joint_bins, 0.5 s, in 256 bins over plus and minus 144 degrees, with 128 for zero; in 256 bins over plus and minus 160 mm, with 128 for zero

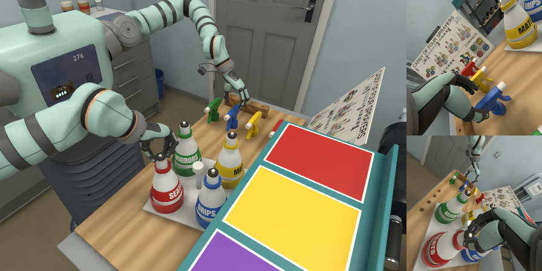R joints 85 55 -62 108 111 -70 20, 475 -39 201, 0 0 -100, 34 94 0, 19, tips 12 23 105, 20 55 106, 5 55 105. L joints 40 99 -42 126 76 -58 72, 454 359 121, 0 0 -100, -100 0 0, 45, tips 12 -11 105, 20 -68 106, 6 -68 105. Torso joints 232. Base. Camera 792 -306 607, -44 61 -66, 82 57 -2

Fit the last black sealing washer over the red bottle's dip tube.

128 128 128 128 128 128 128 83 128 122 129 128 133 129 128 131 128 128 128 128 128 128 128 128 140 128 128 128 128 128 128 128 128 128 128 128 128 128
